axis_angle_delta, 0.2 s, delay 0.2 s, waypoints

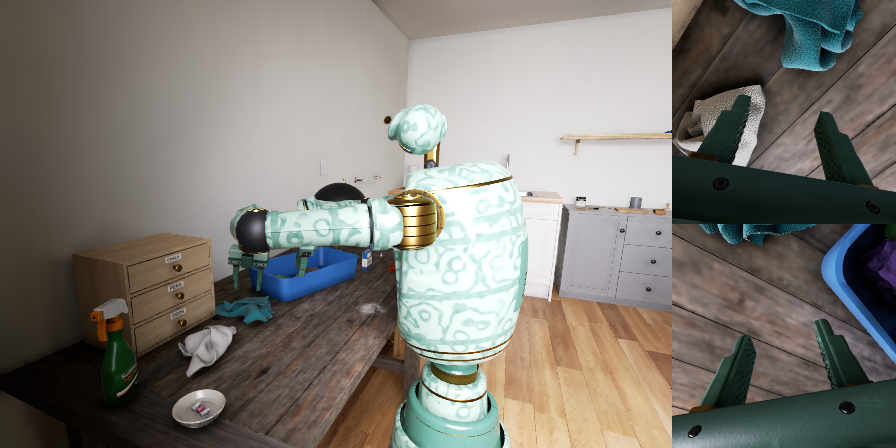R 513 -38 153, 21 -4 -98, 63 -76 17, 52. L 591 139 142, 16 -5 -99, -87 -48 -12, 56. Base. Camera -97 981 539, 42 -89 -19, -91 -42 0

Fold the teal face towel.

right position: 0.9 1.5 -2.0; rotation: -0.33 -0.73 0.60 17.0; gripper: 4.5
left position: -1.2 3.8 -0.5; rotation: -0.26 -0.25 -0.93 9.1; gripper: 5.2
base: 0.0 0.0 0.0
